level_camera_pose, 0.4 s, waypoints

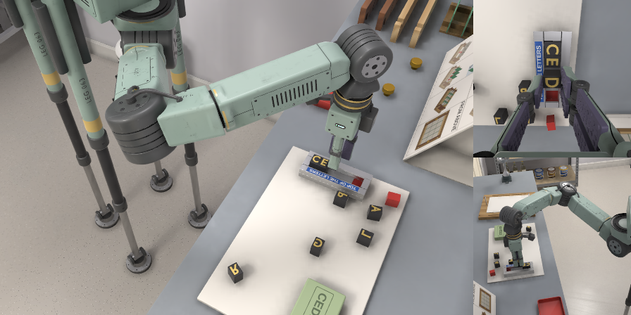R 195 704 591, 0 100 -1, 48 1 88, 23. Base. Camera 786, 0 77 64, 100 0 0
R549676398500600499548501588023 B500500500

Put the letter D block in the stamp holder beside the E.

R549678398500600499548501588019
